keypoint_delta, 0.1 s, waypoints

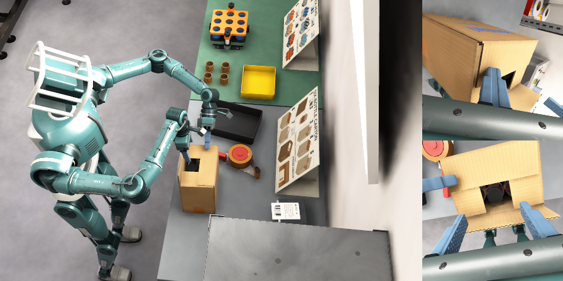R -118 1528 1066, 15 99 -1, -7 0 -100, 81. L -48 1609 1138, -7 67 -74, -7 -75 -66, 0. Base. Camera 2703, -2 81 59, 100 2 0

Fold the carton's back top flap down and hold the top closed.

R419520515609446456625448563 L499504498497499498497505504 B500500500
